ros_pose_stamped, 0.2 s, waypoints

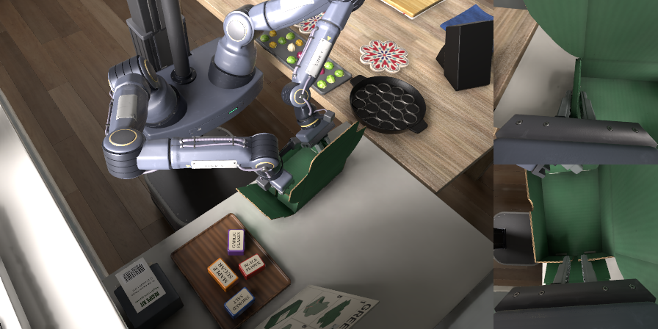R 525 -39 68, -2 27 -96, 99 12 1, 21. L 517 177 24, 63 15 -76, 12 -99 -9, 15. Base. Camera 957 -467 1034, -46 34 -82, 61 79 -1
right_pose: {position: {x: 0.5246, y: -0.0393, z: 0.0678}, orientation: {x: -0.657, y: -0.742, z: -0.094, w: 0.096}}
right_gripper: {position: 0.0210}
left_pose: {position: {x: 0.5168, y: 0.1770, z: 0.0239}, orientation: {x: -0.938, y: -0.043, z: -0.338, w: 0.062}}
left_gripper: {position: 0.0152}
base: {forward: 0.0000, left: 0.0000, turn_left: 0.000}

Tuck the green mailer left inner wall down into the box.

right_pose: {position: {x: 0.5246, y: -0.0393, z: 0.0678}, orientation: {x: -0.656, y: -0.743, z: -0.086, w: 0.097}}
right_gripper: {position: 0.0222}
left_pose: {position: {x: 0.5168, y: 0.1770, z: 0.0219}, orientation: {x: -0.938, y: -0.042, z: -0.338, w: 0.064}}
left_gripper: {position: 0.0121}
base: {forward: 0.0004, left: 0.0000, turn_left: 0.000}
